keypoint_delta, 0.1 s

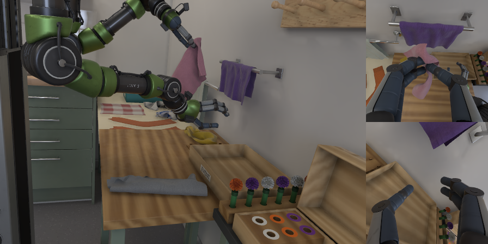R 152 255 968, 95 20 26, 30 -84 -46, 55, tips 0 -36 146, 12 35 147, -12 35 147. L 37 23 1120, 72 67 17, 23 0 -97, 0, tips 0 7 143, 12 -8 145, -12 -8 145. Camera 455, 3 28 96, 99 -10 0

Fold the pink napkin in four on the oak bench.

R510500513509467513498466492t500498500i500502500m500502500 L509481498t500489495i500509497m500508497
